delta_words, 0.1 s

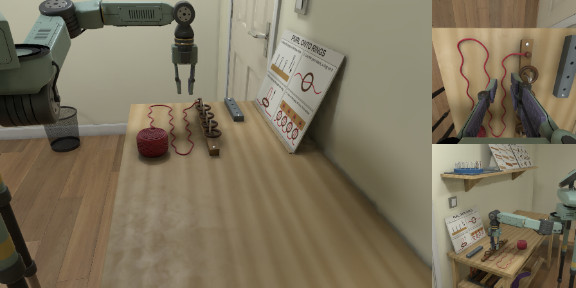R -97 361 1044, 0 100 0, 99 0 17, 27. Base. Camera 462, 2 49 87, 100 -4 0

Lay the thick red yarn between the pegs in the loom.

R down 10 B500500500
